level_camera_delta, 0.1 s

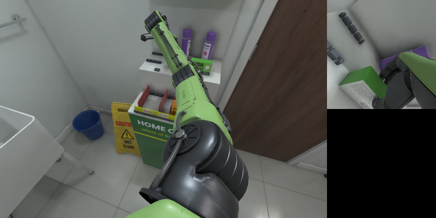R 59 359 716, 40 91 -12, 30 0 96, 31, tips 15 26 124, 24 72 125, 6 72 125, -10 40 60. Base. Head -62 48. Camera 1407, 0 74 67, 100 0 0

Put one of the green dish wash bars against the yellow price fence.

R500496499500500500486t502521494i499489498m500489497r500500499 B500500500 E501500
